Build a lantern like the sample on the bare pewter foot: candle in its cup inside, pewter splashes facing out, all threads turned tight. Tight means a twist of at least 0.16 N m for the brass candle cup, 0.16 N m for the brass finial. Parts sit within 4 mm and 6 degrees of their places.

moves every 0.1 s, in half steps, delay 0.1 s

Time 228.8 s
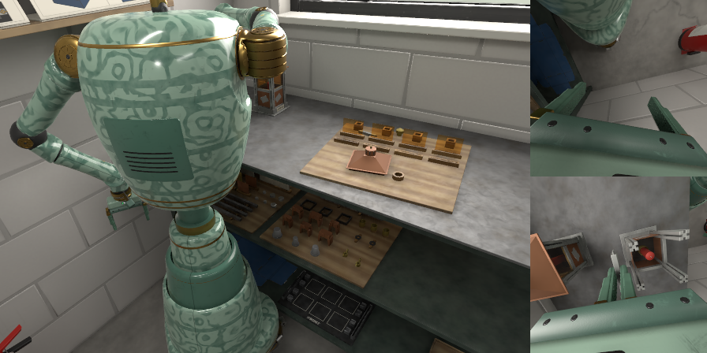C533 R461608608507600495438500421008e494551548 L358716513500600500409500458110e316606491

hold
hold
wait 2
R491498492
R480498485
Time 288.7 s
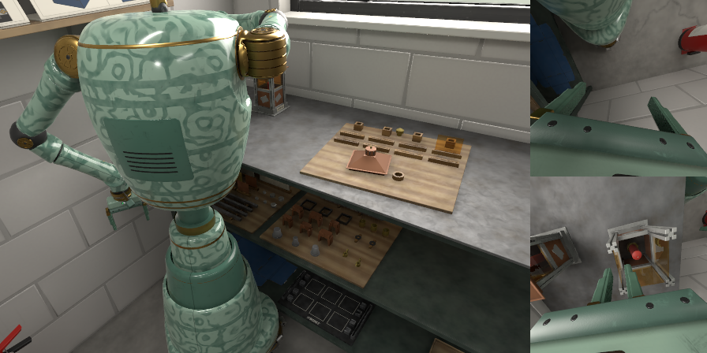C533 R454611603500600500439500421022e501551548 L358716513500600500409500458110e316607491

R498468499
R500482500
hold
R501500498
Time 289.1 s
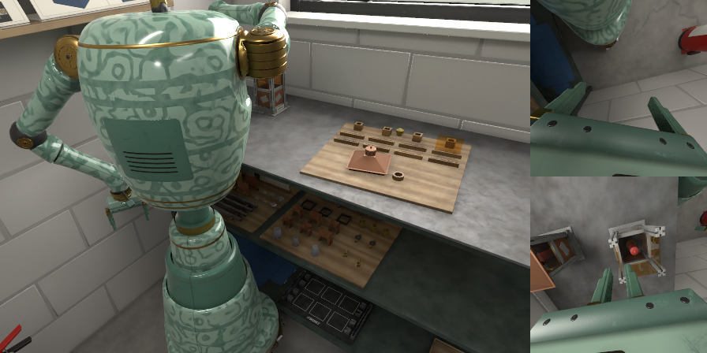C533 R454604603500600500439500421022e501548548 L358716513500600500409500458110e316607491

hold
hold
B499498502
B496491512
R501498498 B492481528
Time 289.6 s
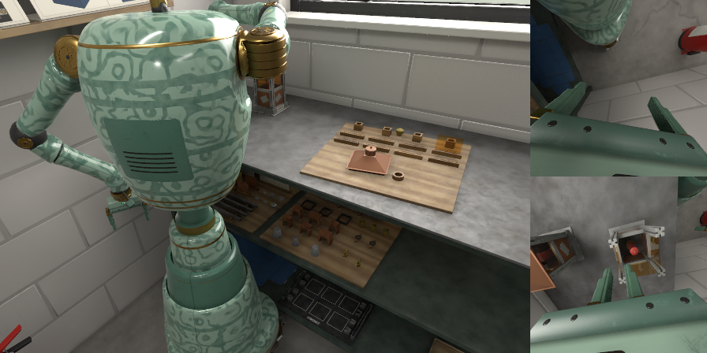C533 R454604603500600500439500421022e501548548 L358716513500600500409500458110e316607490

B489472540
B487469543
B489473538
B493483524
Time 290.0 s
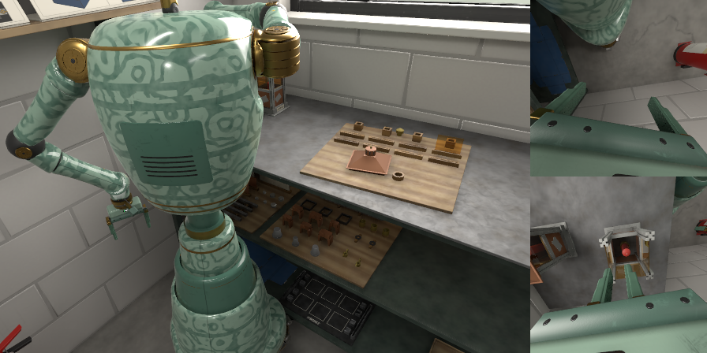C533 R450604599500600500447500415022e502548549 L364716499500600500414500449110e324607472

hold
hold
hold
hold
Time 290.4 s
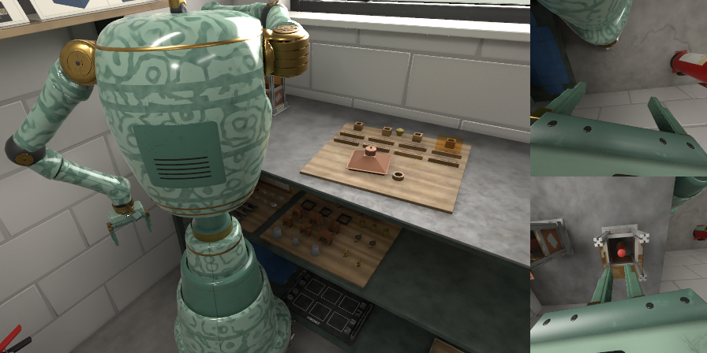C533 R448604597500600500451500413022e502548549 L367716494500600500416500445110e328607465

hold
hold
hold
R511490494500500500503
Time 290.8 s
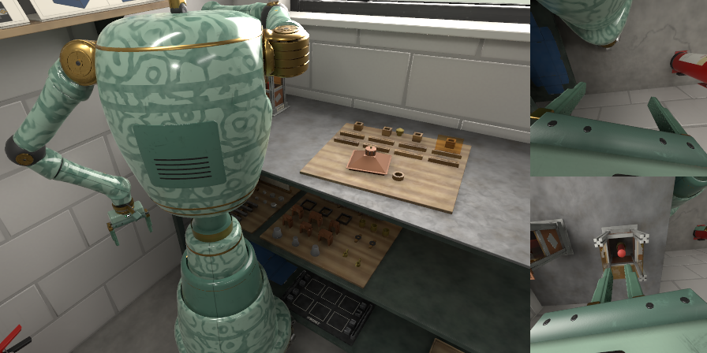C533 R448604597500600500451500413022e502548549 L367716494500600500416500445110e328607465

R529482489
R553488479
R573504468
R588512462
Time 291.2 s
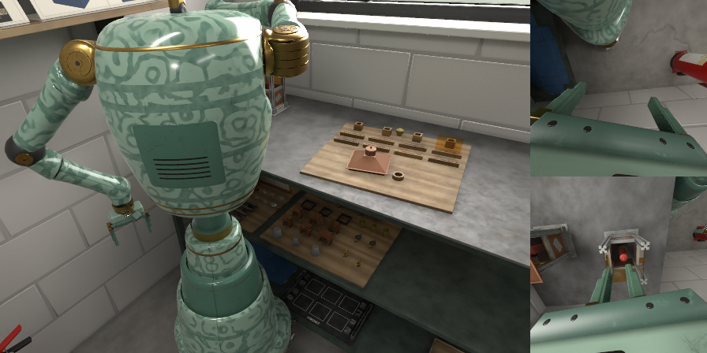C533 R454602595500600500451500413025e510546549 L367716494500600500416500445110e328607465

R597514457
R600514456498502499500
R600514456
R601514457
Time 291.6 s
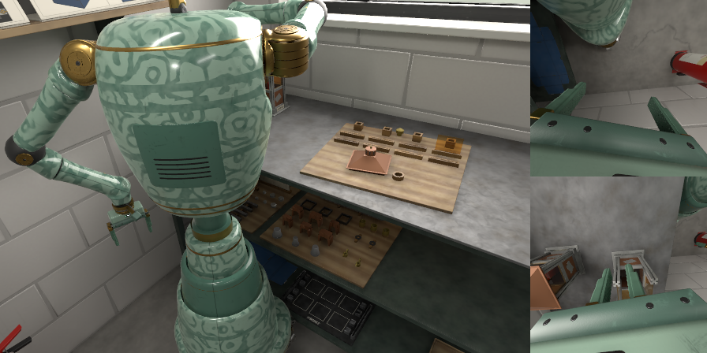C533 R474605586500600501450500413025e533546545 L367716494500600500416500445110e328607465

R601516457
R602516455
R602516455
R601516457498502499500
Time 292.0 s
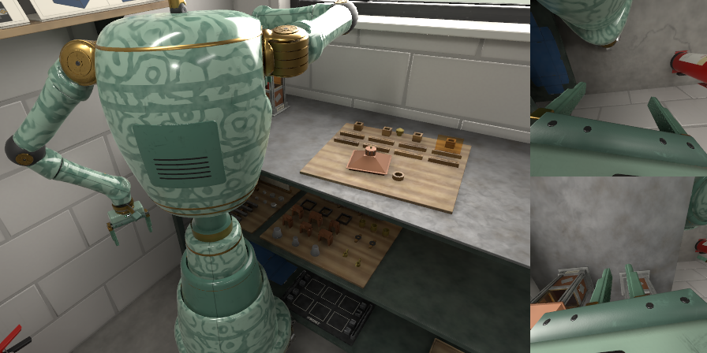C533 R495608577500600501450500413025e554548534 L367716494500600500416500445110e328607465

R601516457
R601514457
R601514457
R602514455
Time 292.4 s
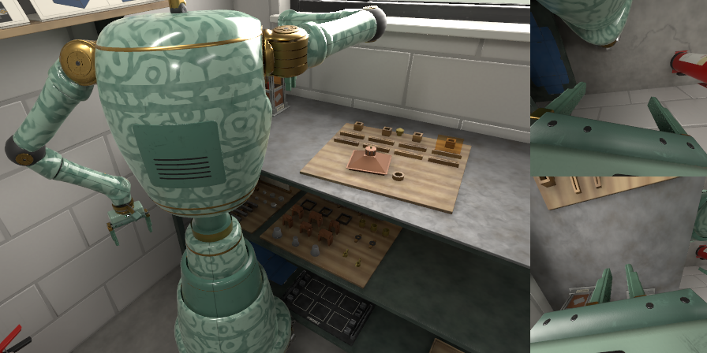C533 R517611567500600501449500414025e570551518 L367716494500600500416500445110e328607465

R602514455
R601514457
R601516457498502499500
R600514456
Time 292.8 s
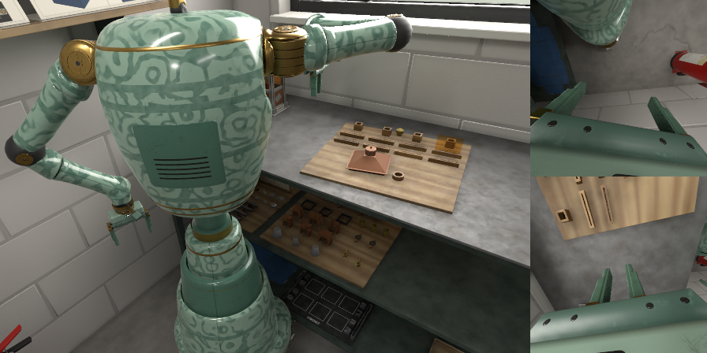C533 R539614558500600500449500414025e580554498 L367716494500600500416500445110e328607465

R601514457
R599514458
R599514458
R600514456
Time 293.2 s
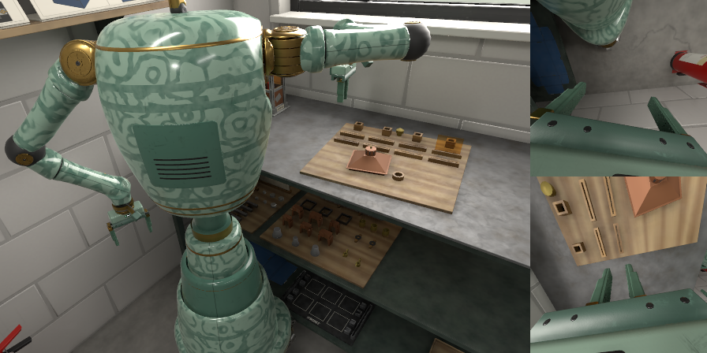C533 R560617548499600500449500414025e585555481 L367716494500600500416500445110e328607465

R600514456
R601514457
R601512458501502498500e497506455 Le500500500
R600514456e497508462
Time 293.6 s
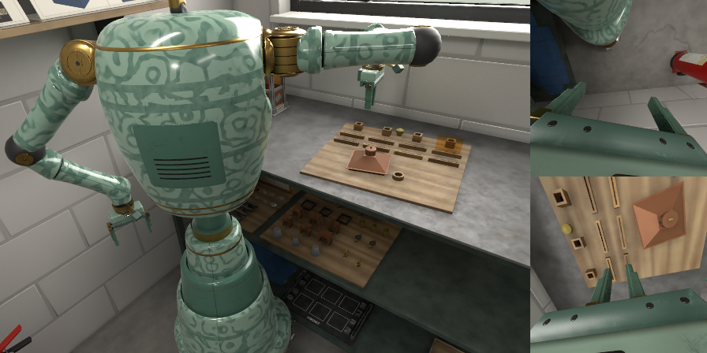C533 R582621539499600500449500414025e585555468 L367716494500600500416500445110e328607465

R599514458e498504473
R600514456e499502482
R599514458e500502489
R599514458498502499500e501504498
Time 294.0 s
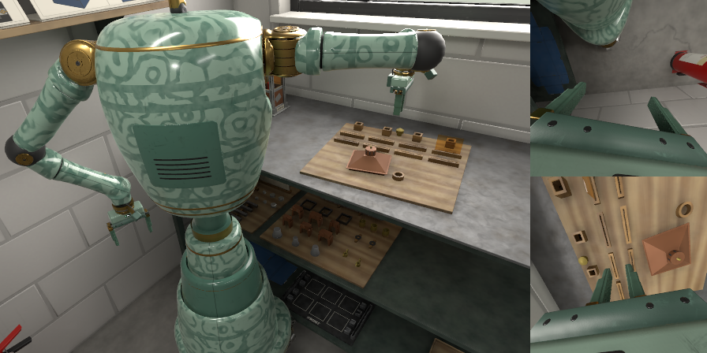C533 R604624530500600500448500414025e585556461 L367716494500600500416500445110e328607465

R599512458e501504507
R599512458
R596514459
R588514464
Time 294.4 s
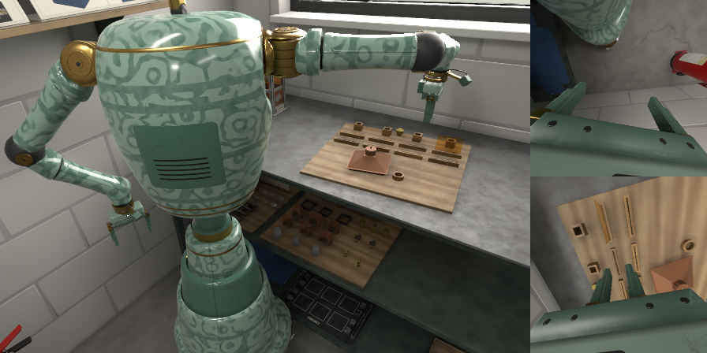C533 R625627520499600499447499415025e585557463 L367716494500600500416500445110e328607465

R574518471
R544526484
R517530496
R502520501
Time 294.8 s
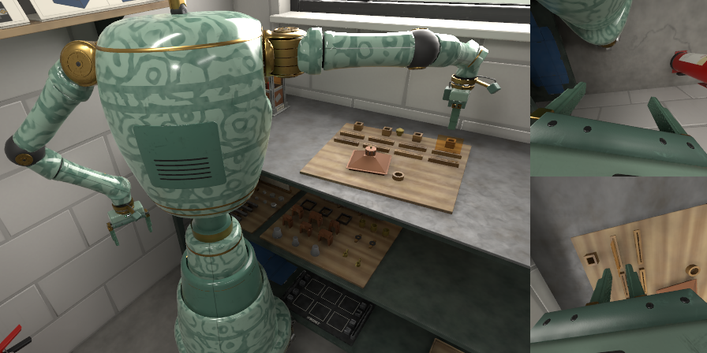C533 R640632513499600500447499415025e585557471 L367716494500600500416500445110e328607465

R499506502
hold
hold
hold
hold
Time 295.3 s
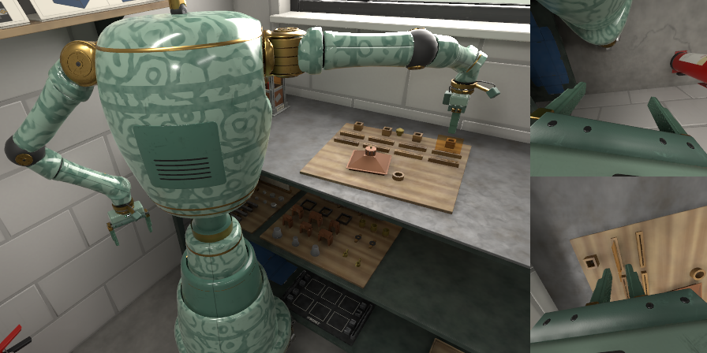C533 R641634514500600500447500415025e585558473 L367716494500600500416500445110e328607465

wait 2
R500510500
R499522502
R499532502503500499500
R500534500
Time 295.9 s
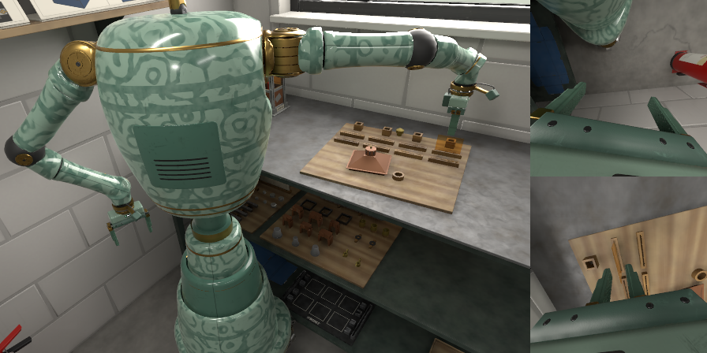C533 R641637514500600500447500415025e585558474 L367716494500600500416500445110e328607465

R501530498
R500522500
R500512500
R500504500
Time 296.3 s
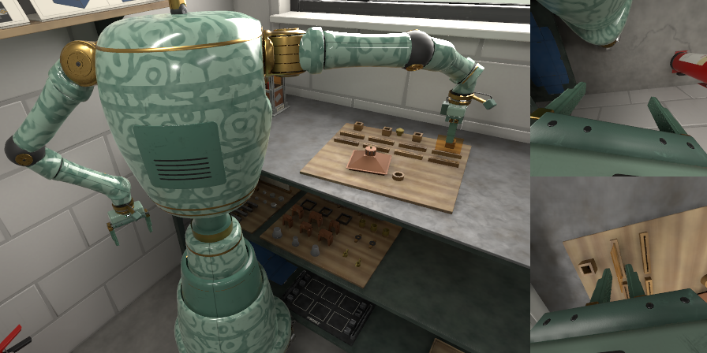C533 R641643514500600501447501415025e585559477 L367716494500600500416500445110e328607465

R500500500
hold
R500498500498500499475
hold
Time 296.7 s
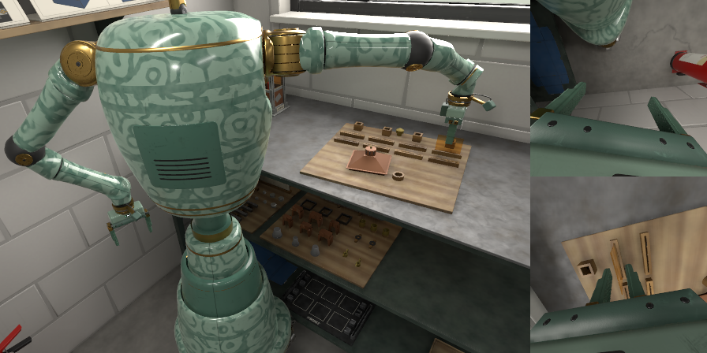C533 R641644514500600501447501415025e585560478 L367716494500600500416500445110e328607465

hold
hold
R500498500
R498484499
R496468500499500502500
